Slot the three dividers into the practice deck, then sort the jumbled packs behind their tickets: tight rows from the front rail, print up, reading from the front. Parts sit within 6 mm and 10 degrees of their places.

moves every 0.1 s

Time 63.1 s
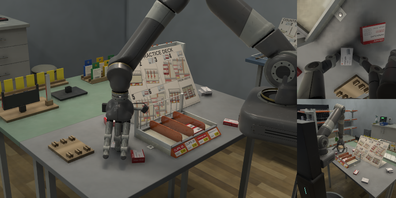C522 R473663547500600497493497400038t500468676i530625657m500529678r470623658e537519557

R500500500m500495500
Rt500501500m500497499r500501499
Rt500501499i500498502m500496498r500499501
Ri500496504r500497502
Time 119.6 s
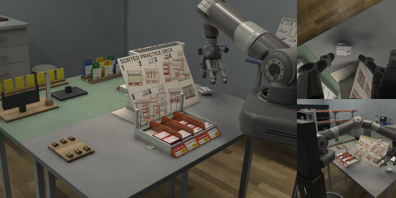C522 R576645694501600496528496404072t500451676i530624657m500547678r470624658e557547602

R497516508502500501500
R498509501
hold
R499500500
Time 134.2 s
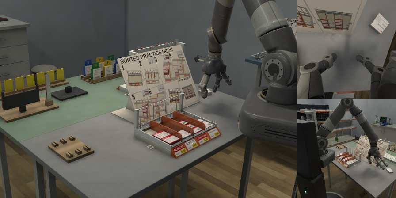C522 R572649652500599514568490573057t500459675i530625657m500539678r470623659e573505578

R503500547500468505500
R502500551500465505500
R503500553499464504500
R503500551498466504500
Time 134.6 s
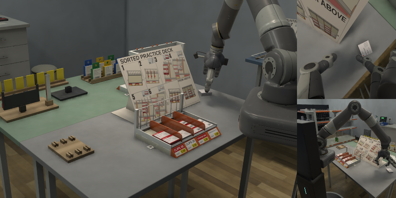C522 R573649677488599508516494599057t500459675i530625657m500539678r470623659e587514595

R503500547498469504500
R503502543498473503500
R502506538499477503500
R501509527499484502500
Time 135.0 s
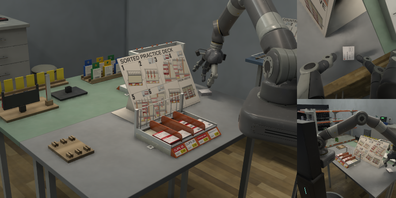C522 R574650695483598498476498597057t500459675i530625657m500539678r470623659e595532609

R500510513500493501500
R499508503
hold
R500501500
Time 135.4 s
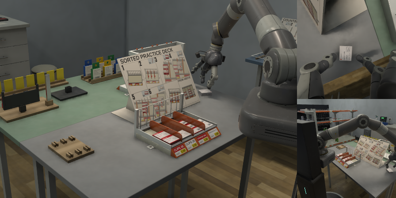C522 R574653697482598498473498596057t500459675i530625657m500539678r470623659e596537612

hold
hold
R500504499500499500500
R500509498
R500516499
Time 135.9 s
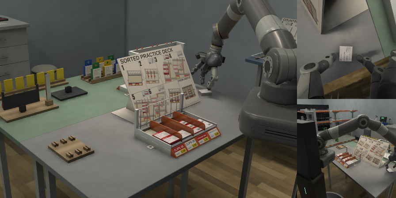C522 R574655696482598497472498596057t500459675i530625657m500539678r470623659e596538613

R500520499t500503500m500496500r500502498
R501518499t500504500
R501512499m500496500
R500505500t500504500m500496500
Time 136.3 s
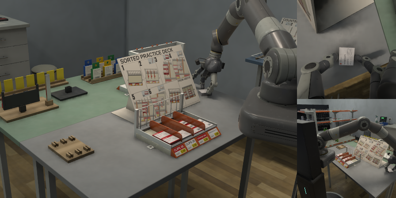C522 R574662696482598497472498596051t500462675i530625657m500536678r470622659e596542614

Rt500504500m500496500
Rt500504500m500496500
Rt500504500m500496500
Rt500501500i500499501m500497500r500502498
Ri500495505m500497499r500499500
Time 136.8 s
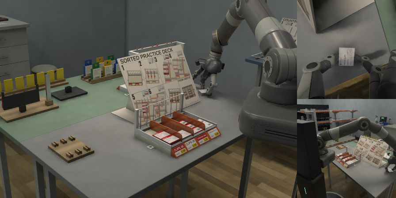C522 R574663696482598498472497596045t500465676i530624657m500533678r470622660e596542614

R500498500t500502500i500493506m500496499r500498501
R500491500r500499501
R500480499r500501499
R498465491501503500500i500497502e503470486
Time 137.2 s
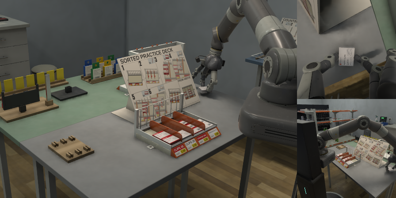C522 R574659696482598498472497596045t500464676i530618662m500533678r470617663e596540613

R497455481501507500500i500496503r500501499
R495461469501514500500r500498501
R493475459501520500500i500497502r500496503
R491486453501524500500
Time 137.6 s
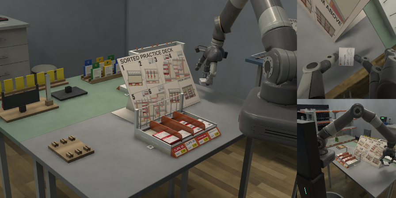C522 R572642681482598505498494600045t500465676i530614666m500533678r470616664e595519600

R490493448501528499500r500497502
R488498445502530499500
R487500446502529499500
R487500447501529499500
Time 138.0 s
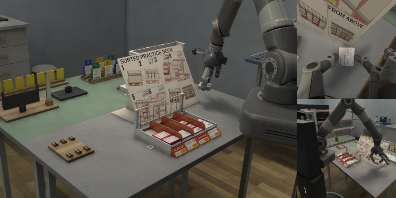C522 R567641657488598516542491590045t500465676i530613666m500533678r470613666e587503582

R487500454501526499500
R488500462501522498500
R489500466500519498500e479491473
R488500467500518498500e480493473
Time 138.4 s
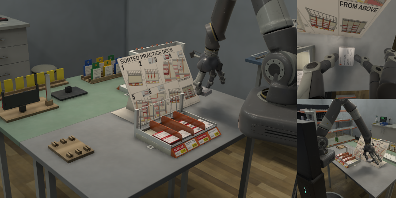C522 R562641640495598521569488571045t500465676i530613666m500533678r470613666e578496567

R488500469501518498500
R488500470501518498500
R488500471500517498500
R488500471500517498500
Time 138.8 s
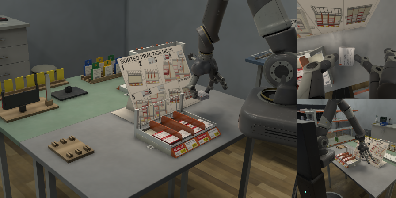C522 R558641628502597522584486552045t500465676i530613666m500533678r470613666e568495554

R487501472500517498500
R486501471500517498500
R486500472501517498500
R486500470501518498500
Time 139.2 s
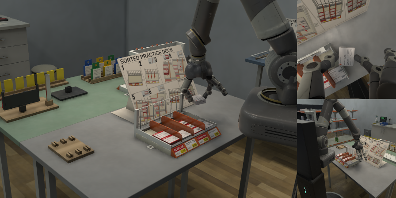C522 R552641614511597521596484525045t500465676i530613666m500533678r470613666e558496541

R483500467500520498500
R480500465500522497500
R476501462499524497500
R471501456499529497500
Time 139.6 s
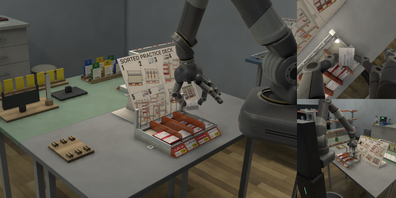C522 R544641600520597516598481495045t500465676i530613666m500533678r470613666e549501525

R466500452499533497500
R462500450498535497500e480521467
R462502453498534497500e482520476
R467504463498528498500e484519484
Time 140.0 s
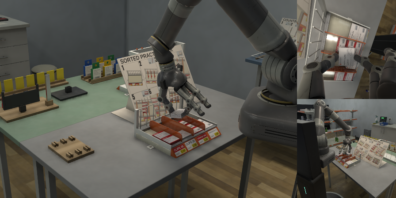C522 R527641576530595501578476443045t500465676i530613666m500533678r470613666e540510509

R475505473497521499500
R486507485497512499500
R494508495498505500500
hold
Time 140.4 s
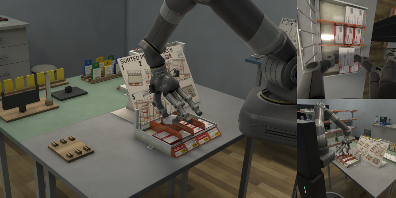C522 R522644570531595494568474431045t500465676i530613666m500533678r470613666e536515506

hold
R500500500
hold
R499501500499500501500
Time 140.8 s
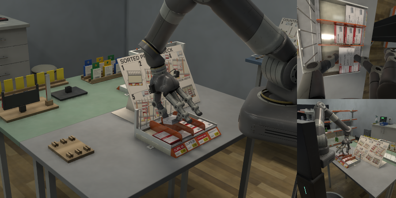C522 R521644570530595494568474432045t500465676i530613666m500533678r470613666e535515506

R499503500
R500506500
R500512500
R500517500
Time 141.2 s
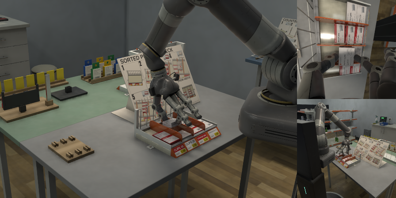C522 R521649570530595493568474432045t500465676i530613666m500533678r470613666e534517507

R500519500
R500518500
R500513500
R500508501m500498500
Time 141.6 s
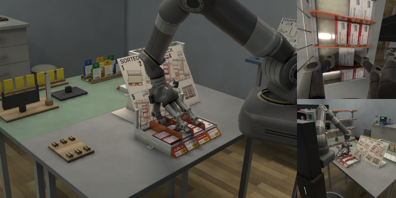C522 R521655570530595493568474432045t500465676i530613666m500533678r470613666e530522508

Rt500501500m500499500
R500501500t500499500m500501500
Rt500497500m500502500
Rt500496500m500503500
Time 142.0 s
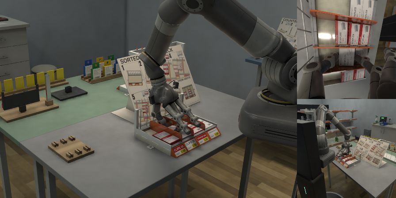C522 R521656570529595493568474432047t500465676i530613666m500535678r470613666e529522508

Rm500502500
hold
Rt500496501
Rt500496501
R501500499t500495501
hold
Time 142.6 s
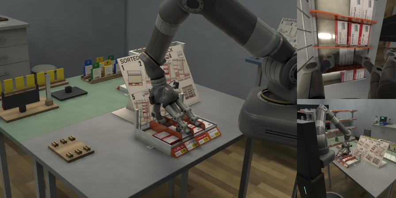C522 R521656570529595493568474432050t500463676i530613666m500536678r470613666e530522508

R502501497t500495501
R503501496
R504501496
R503501497500500499500
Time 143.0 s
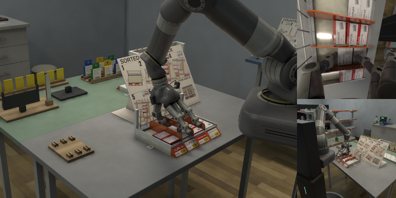C522 R522656569529596494568475431053t500459676i530613666m500536678r470613666e530521507

hold
R501502499
Rt500501500
hold
Rt500502500
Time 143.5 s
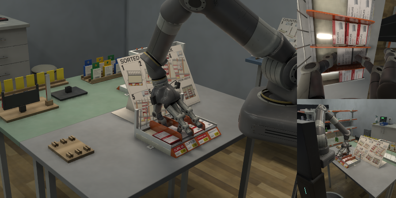C522 R523655568529596494568475431054t500458676i530613666m500536678r470613666e531521507

R502500498t500503500
R503499498
R502499498
hold
R501500499t500502499
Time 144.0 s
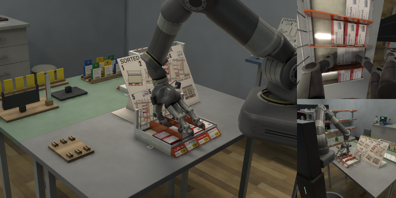C522 R523655568530595494568474432053t500460676i530613666m500536678r470613666e531521506

hold
R501500499t500503499
hold
Rt500504499
R499499501
R498496502t500505499
R499490502
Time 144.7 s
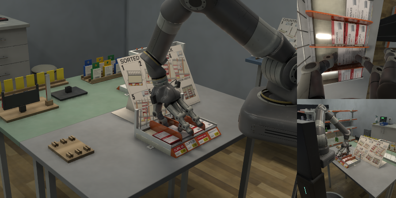C522 R523655568530595494568474431052t500461676i530613666m500536678r470613666e531521506

R500481501
R501464499500498502500t500502500
R502450498501495503500t500495501i500504497m500504500r500504497
R505448496501490506500t500486501i500507494m500512500r500507494
